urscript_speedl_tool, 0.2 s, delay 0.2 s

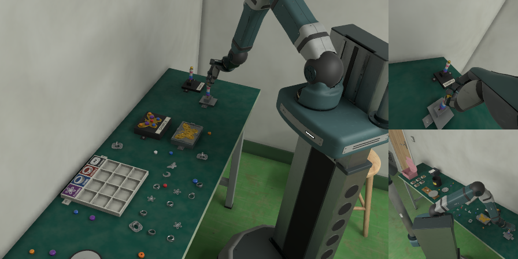R 129 977 1647, -31 95 -4, -11 0 99, 4, tips 16 36 124, 24 58 126, 6 53 123. Base. Camera 1083, 4 60 80, 100 -6 0

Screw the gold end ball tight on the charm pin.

speedl(in_tool([0.001, -0.002, 0.001, 0.01, 0.01, -0.01]), a=5)
rq_move(194)
set_thumb([0.000, -0.039, 0.001])
set_index([0.000, 0.044, -0.004])
set_middle([0.000, 0.055, 0.005])
set_base([0.000, 0.000, 0.00])
